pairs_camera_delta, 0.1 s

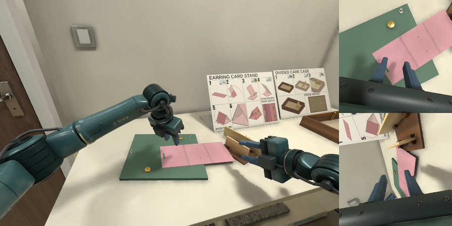R 253 125 483, -40 1 92, 17 98 6, 40. L 8 100 544, 22 69 69, 79 28 -54, 36. Base. Camera 420, 0 -90 -44

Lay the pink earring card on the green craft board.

R: position x=+0 y=+3 z=+2 rotation rx=+0.1 ry=+0.0 rz=-0.1 | L: position x=+1 y=+3 z=+2 | base forward=+0 left=+0 turn_left=+0.0
